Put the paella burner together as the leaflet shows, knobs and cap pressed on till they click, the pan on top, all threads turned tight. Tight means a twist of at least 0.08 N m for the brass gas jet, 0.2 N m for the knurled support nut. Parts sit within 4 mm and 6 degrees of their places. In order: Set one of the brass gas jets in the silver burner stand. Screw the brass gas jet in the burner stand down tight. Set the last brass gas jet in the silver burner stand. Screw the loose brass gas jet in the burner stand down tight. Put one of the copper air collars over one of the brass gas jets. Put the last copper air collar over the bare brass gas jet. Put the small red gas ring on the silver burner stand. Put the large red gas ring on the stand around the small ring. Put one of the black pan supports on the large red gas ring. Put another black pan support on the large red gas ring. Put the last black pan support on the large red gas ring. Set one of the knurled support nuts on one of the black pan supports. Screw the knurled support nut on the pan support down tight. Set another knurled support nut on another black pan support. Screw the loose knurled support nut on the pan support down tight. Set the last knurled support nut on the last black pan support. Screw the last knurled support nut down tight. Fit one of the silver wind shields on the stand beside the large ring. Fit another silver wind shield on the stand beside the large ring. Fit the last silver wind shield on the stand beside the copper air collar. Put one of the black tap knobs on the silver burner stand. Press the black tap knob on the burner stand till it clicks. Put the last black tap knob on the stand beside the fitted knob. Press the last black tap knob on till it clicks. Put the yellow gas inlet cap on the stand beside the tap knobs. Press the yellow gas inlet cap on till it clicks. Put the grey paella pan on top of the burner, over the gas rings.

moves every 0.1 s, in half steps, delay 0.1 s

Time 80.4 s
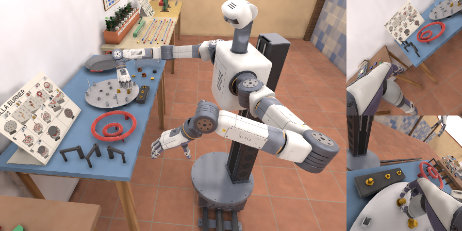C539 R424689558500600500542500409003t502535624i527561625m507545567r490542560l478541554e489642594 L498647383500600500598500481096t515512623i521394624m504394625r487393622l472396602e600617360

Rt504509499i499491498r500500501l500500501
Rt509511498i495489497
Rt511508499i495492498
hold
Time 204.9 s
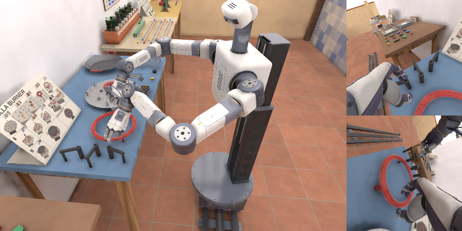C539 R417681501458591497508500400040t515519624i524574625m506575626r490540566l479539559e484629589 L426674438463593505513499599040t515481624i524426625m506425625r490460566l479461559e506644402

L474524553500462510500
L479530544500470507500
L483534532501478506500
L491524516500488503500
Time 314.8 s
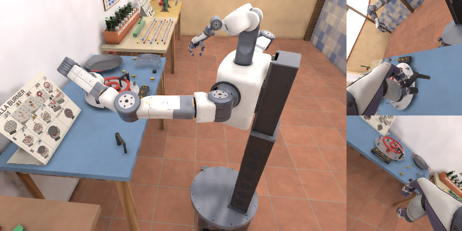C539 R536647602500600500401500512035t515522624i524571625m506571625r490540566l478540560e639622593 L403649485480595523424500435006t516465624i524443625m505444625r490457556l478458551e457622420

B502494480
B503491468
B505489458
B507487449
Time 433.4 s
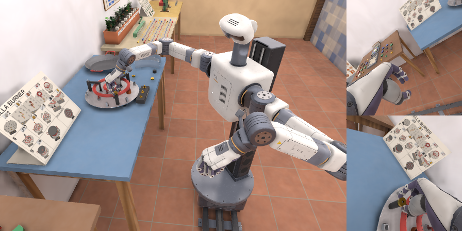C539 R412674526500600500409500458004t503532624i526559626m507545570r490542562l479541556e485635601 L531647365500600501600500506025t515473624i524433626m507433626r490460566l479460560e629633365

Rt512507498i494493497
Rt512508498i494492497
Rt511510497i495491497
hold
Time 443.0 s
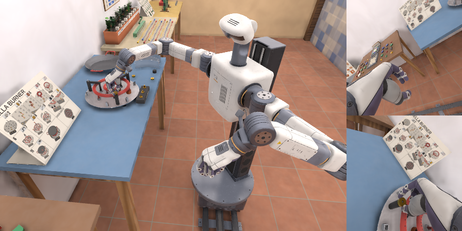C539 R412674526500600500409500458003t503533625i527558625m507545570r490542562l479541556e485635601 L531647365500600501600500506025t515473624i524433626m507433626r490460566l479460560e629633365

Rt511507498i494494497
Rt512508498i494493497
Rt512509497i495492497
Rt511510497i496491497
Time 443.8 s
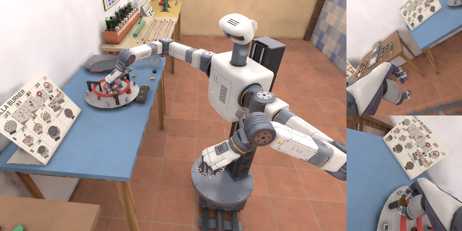C539 R412674526500600500409500458013t515527625i515564626m507545570r490542562l479541556e485635601 L531647365500600501600500506025t515473624i524433626m507433626r490460566l479460560e629633365

Rt496498500i504503500
Rt490501500i510499500
Rt486505500i513495500
Rt488507499i512493499
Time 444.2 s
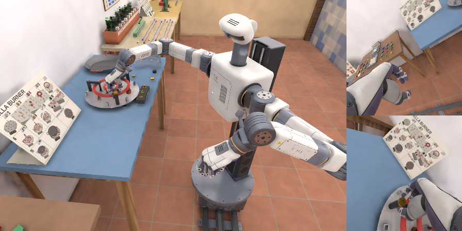C539 R412674526500600500409500458015t508525625i523566626m507545570r490542562l479541556e485635601 L531647365500600501600500506025t515473624i524433626m507433626r490460566l479460560e629633365

Rt495508499i505493499
Rt503510499i498491498
Rt508511499i494490498
Rt509507500
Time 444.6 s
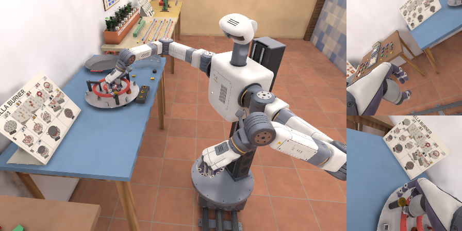C539 R412674526500600500409500458002t501534624i529557625m507545570r490542562l479541556e485635601 L531647365500600501600500506025t515473624i524433626m507433626r490460566l479460560e629633365

Ri495493498
Rt509506499i495494498
Rt510506498i495494497
Rt511507498i495494497
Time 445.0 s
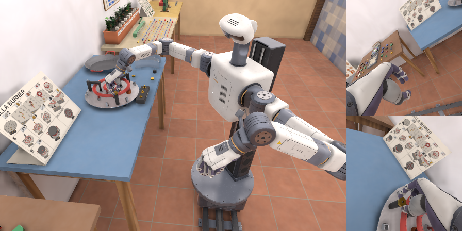C539 R412674526500600500409500458004t503532624i526558626m507545570r490542562l479541556e485635601 L531647364500600501600500506025t515473624i524433626m507433626r490460566l479460560e629633365

Rt511507498i494493497
Rt511508498i494493497
Rt511509497i495492497
Ri496491497
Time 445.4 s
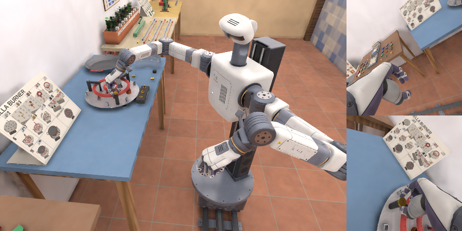C539 R412674526500600500409500458010t511528624i519562626m507545570r490542562l479541556e485635601 L531647364500600501600500506025t515473624i524433626m507433626r490460566l479460560e629633365

Rt505501500i497500500
Rt502498500i498503500
Rt502497500i500505500
Rt498497500i502503500
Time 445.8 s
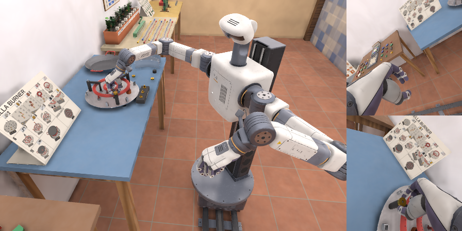C539 R412674526500600500409500458013t515527624i515565626m507545570r490542562l479541556e485635601 L531647365500600501600500506025t515473624i524433626m507433626r490460566l479460560e629633365

Rt493500500i508501500
Rt487503500i512496500
Rt487507500i513493500
Rt492508499i508493499
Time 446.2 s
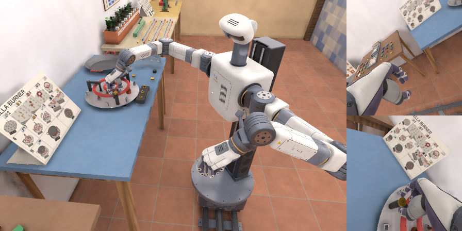C539 R412674526500600500409500458012t503528625i528563626m507545570r490542562l479541556e485635601 L531647365500600501600500506025t515473624i524433626m507433626r490460566l479460560e629633365

Rt500509500i501492499
Rt506510499i495490498
Rt508510499i494490498
Rt509507499i495493498
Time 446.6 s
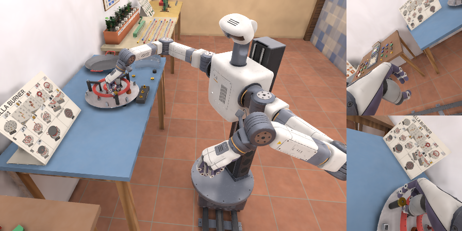C539 R412674526500600500409500458002t502534624i528557626m507545570r490542562l479541556e485635601 L531647365500600501600500506025t515473624i524433626m507433626r490460566l479460560e629633365

Rt509506499i495494497
Ri495494497
Rt510506498i494494497
Rt511507498i494494497
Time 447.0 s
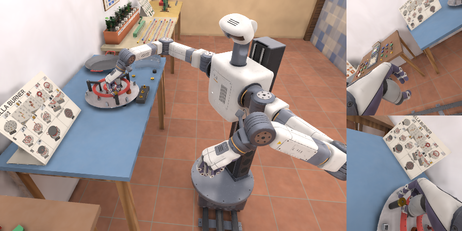C539 R412674526500600500409500458005t504532624i525559626m507545570r490542562l479541556e485635601 L531647364500600501600500506025t515473624i524433626m507433626r490460566l479460560e629633365

Rt512508498i494493497
Rt511509498i495492497
Rt510510497i496491497
hold
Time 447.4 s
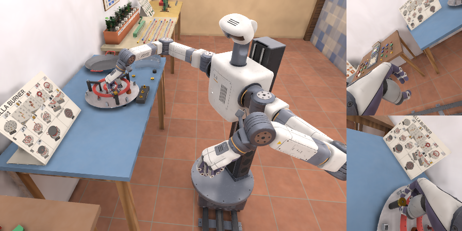C539 R412674526500600500409500458010t511528625i518562626m507545570r490542562l479541556e485635601 L531647365500600501600500506025t515473624i524433626m507433626r490460566l479460560e629633365

Rt504499500i498501500
Rt502497500i499504500
Rt500497500i500504500
Rt495498499i505502499
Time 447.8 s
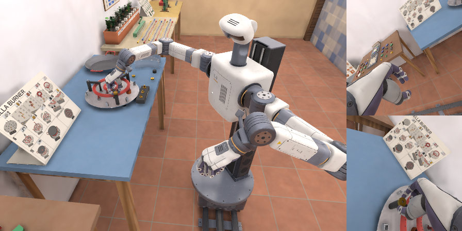C539 R412674526500600500409500458014t515526625i516565626m507545570r490542562l479541556e485635601 L531647365500600501600500506025t515473624i524433626m507433626r490460566l479460560e629633365

Rt489502500i511499500
Rt486506500i513495500
Rt489508500i510493500
Rt496508499i503492499
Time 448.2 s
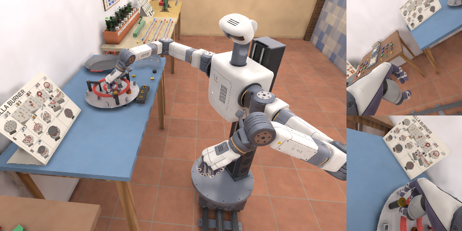C539 R412674526500600500409500458011t503528625i528563626m507545570r490542562l479541556e485635601 L531647365500600501600500506025t515473624i524433626m507433626r490460566l479460560e629633365

Rt504509499i497491498
Rt508510499i494490498
Rt509507500
Ri496493498
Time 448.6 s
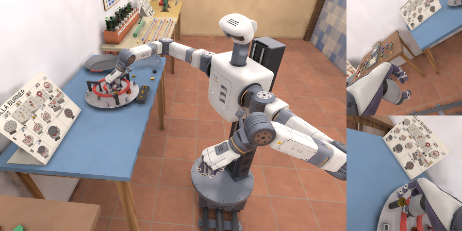C539 R412674526500600500409500458002t502534624i528557625m507545570r490542562l479541556e485635601 L531647365500600501600500506025t515473624i524433626m507433626r490460566l479460560e629633365

Rt509506499i495494497
R500502500t510506498i495494497
Rt511506498i494494497
Rt512507498i495493497
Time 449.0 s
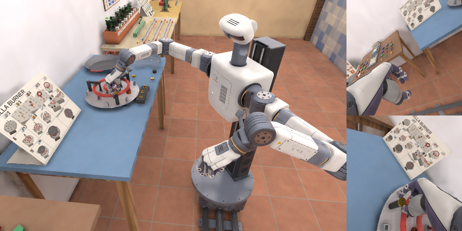C539 R412674526500600500409500458006t504532624i525559626m507545570r490542562l479541556e485635601 L531647364500600501600500506025t515473624i524433626m507433626r490460566l479460560e629633365

Rt512508498i494493497
Rt511510497i495492497
Rt509511497
Rt504500500i497500500
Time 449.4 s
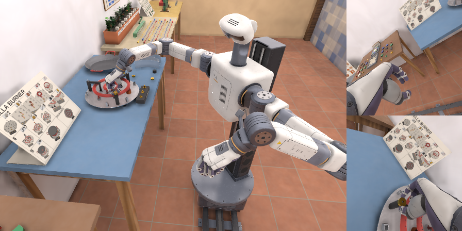C539 R412674526500600500409500458011t512528624i517563626m507545570r490542562l479541556e485635601 L531647365500600501600500506025t515473624i524433626m507433626r490460566l479460560e629633365

Rt503498500i499503500
Rt501496500i499504500
Rt497498499i503503499
Rt491500500i508500500
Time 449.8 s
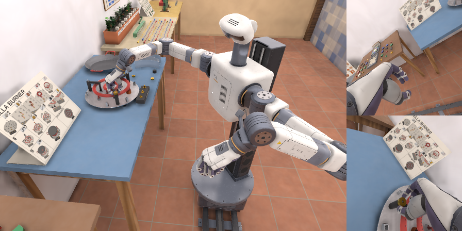C539 R412674526500600500409500458015t515525625i515566626m507545570r490542562l479541556e485635601 L531647364500600501600500506025t515473624i524433626m507433626r490460566l479460560e629633365

Rt487504500i513496500
Rt487507500i512494500
Rt494508500i507493500
Rt501509499i499492499
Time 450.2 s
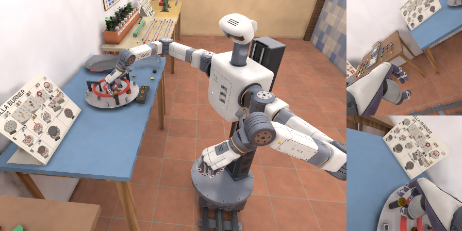C539 R412674526500600500409500458007t500531624i530561625m507545570r490542562l479541556e485635601 L531647365500600501600500506025t515473624i524433626m507433626r490460566l479460560e629633365

Rt507510499i495490498
Rt508510499i494490497
Rt509506500i496493498
Rt509506499i496494497
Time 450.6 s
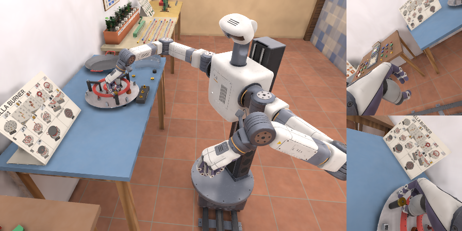C539 R412674526500600500409500458003t503533625i527558626m507545570r490542562l479541556e485635601 L531647365500600501600500506025t515473624i524433626m507433626r490460566l479460560e629633365

Rt510506498i495494497
Rt510506498i494494497
Rt511507498i494493497
Rt511508498i494493497
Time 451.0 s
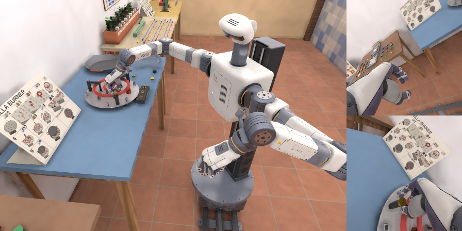C539 R412674526500600500409500458008t507530624i522561626m507545570r490542562l479541556e485635601 L531647364500600501600500506025t515473624i524433626m507433626r490460566l479460560e629633365

Rt511509497i495492497
Rt510510497i496491497
hold
Rt503507498i499494498
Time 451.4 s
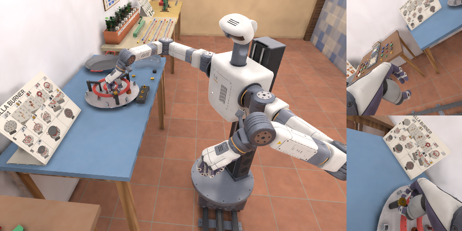C539 R412674526500600500409500458011t514528624i516563625m507545570r490542562l479541556e485635601 L531647365500600501600500506025t515473624i524433626m507433626r490460566l479460560e629633365

Rt502500499i500501499
Rt501496500i500505500
hold
hold
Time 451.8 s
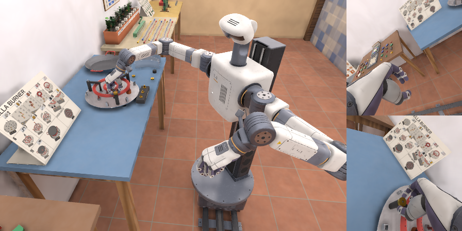C539 R412674526500600500409500458017t515524624i516568625m507545570r490542562l479541556e485635601 L531647365500600501600500506025t515473624i524433626m507433626r490460566l479460560e629633365

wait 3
Rt500501500m500500502r500499501l500499501
Rr500498504l500498503
hold
Rt500505500i500495500m499499503r500500503l501499503
hold
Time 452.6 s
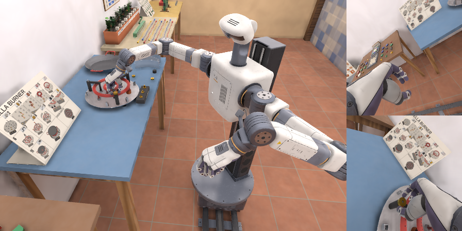C539 R412674526500600500409500458015t515526624i516567626m507544572r490540566l478539559e485635601 L531647365500600501600500506025t515473624i524433626m507433626r490460566l479460560e629633365

Rt500504500i500495500
Rt499500500i500499500
Rt500505499i500495499m500500499r500500499l500500499
Rt500509498i501491497m500500497r500500497l500500497
Rl501500497
Rt500510498i501491498m500500497r500500497
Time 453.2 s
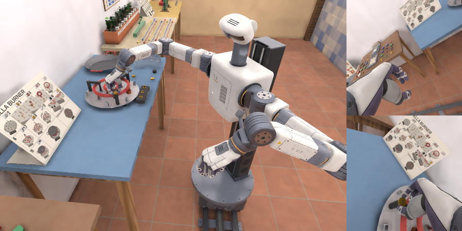C539 R412674526500600500409500458010t515528624i515563625m506544571r490540564l479539557e485635601 L531647364500600501600500506025t515473624i524433626m507433626r490460566l479460560e629633365

Ri501491498m500500497r500500497l501501497
Rm500500497r500500497
Rm500500497r500500497l500500498
Rm500500497r500500497l500500498
hold
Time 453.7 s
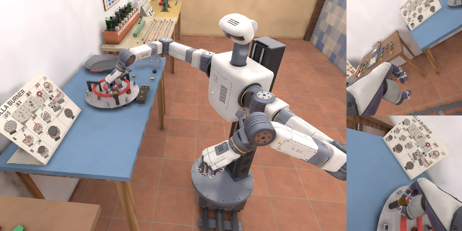C539 R412674526500600500409500458010t515528625i515563626m506544568r490540560l479539554e485635601 L531647364500600501600500506025t515473624i524433626m507433626r490460566l479460560e629633365

Rm500500497r500501497l500501498
hold
Rm500500497l500501499
Rm500501498r499501499l500501499
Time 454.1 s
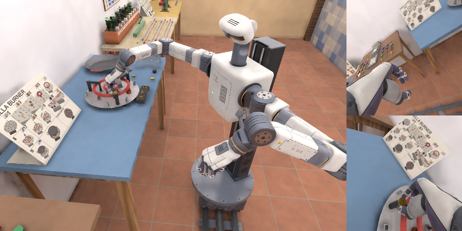C539 R412674526500600500409500458011t515528625i515563626m506545563r490541557l478541552e485635601 L531647364500600501600500506025t515473624i524433626m507433626r490460566l479460560e629633365

hold
hold
Rr500501499l500501499
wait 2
Rt501504499i501496499m500500501r500499501l500499501
Rt500496500i500504500m500500502r500499503l500499502
Rt498495500i501505500m500500503l501499503
Rt493497500i506503500m500500503r500500503
